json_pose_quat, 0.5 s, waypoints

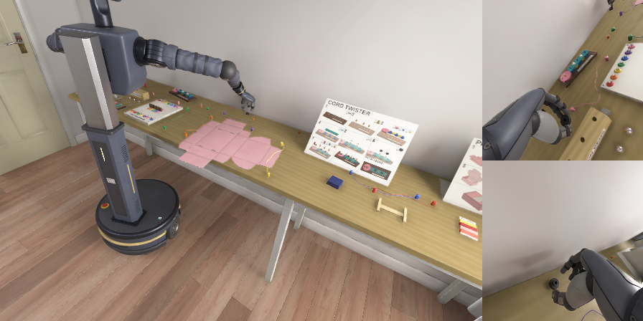R 507 -610 38, 6 0 -100, 34 -94 2, 22, tips 15 21 124, 15 73 125, 6 44 74, -10 40 66, -21 39 60. L 520 170 133, 1 0 -100, -70 71 -1, 19, tips 15 -30 125, 24 -63 125, 6 -64 126, -9 -41 62, -21 -39 57. Base. Camera -1022 -819 723, 80 12 -59, 20 -98 8
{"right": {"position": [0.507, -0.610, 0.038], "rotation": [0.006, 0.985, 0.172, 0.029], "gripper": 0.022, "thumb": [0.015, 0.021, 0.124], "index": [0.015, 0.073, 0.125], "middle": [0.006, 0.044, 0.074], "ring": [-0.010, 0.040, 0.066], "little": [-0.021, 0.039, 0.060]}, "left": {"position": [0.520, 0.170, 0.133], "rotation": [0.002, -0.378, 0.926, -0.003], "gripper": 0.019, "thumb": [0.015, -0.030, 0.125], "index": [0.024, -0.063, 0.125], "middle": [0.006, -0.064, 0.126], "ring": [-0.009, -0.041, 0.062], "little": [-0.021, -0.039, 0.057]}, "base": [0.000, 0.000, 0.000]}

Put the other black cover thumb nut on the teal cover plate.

{"right": {"position": [0.506, -0.610, 0.013], "rotation": [0.007, 0.985, 0.170, 0.030], "middle": [0.006, 0.043, 0.074]}, "left": {"gripper": 0.004, "thumb": [0.015, -0.033, 0.124], "index": [0.023, -0.062, 0.124], "middle": [0.006, -0.062, 0.125], "ring": [-0.010, -0.041, 0.062], "little": [-0.021, -0.039, 0.056]}}
